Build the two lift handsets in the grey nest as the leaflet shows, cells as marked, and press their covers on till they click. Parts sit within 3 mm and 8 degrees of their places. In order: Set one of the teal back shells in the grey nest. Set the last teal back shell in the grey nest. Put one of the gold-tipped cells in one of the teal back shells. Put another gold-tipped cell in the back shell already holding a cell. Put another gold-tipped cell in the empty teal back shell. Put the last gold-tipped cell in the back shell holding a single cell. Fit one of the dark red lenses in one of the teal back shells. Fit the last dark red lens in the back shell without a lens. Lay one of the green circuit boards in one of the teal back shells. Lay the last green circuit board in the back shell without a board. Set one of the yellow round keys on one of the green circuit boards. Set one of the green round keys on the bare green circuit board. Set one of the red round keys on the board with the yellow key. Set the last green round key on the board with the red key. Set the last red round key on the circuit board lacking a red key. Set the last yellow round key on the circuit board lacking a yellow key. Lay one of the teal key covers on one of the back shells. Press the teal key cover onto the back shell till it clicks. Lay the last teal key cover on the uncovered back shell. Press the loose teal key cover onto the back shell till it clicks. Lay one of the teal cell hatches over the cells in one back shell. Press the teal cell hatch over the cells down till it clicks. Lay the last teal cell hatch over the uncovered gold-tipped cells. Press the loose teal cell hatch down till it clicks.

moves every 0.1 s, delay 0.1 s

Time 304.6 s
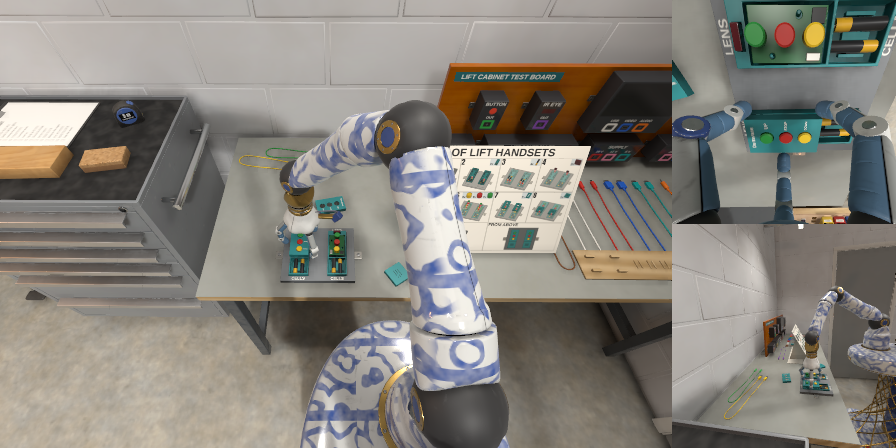C555 R481689370500600500448500415082t500451646i542524647m456525646e527570333

R500499500
R500497500
R500494500
R500492500
R501491500
R501493500t500506501i495497500m505497500
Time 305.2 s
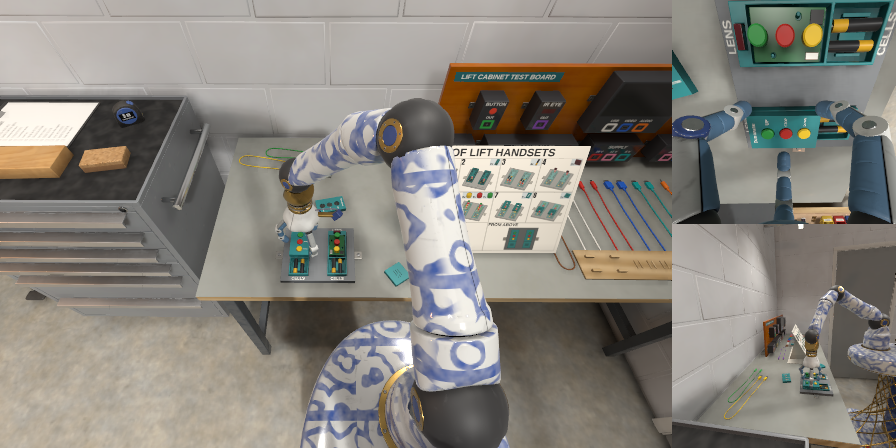C555 R481687370500600500448500415082t500451646i542524647m457524647e527569332

R500496500t500511501i490495500m510495500
Rt500512500i489494500m510494500
R499500500t500512500i489494500m511494500
R499500500500499500500t500513500i489494500m511494500
Rt500502499i498499499m502499499
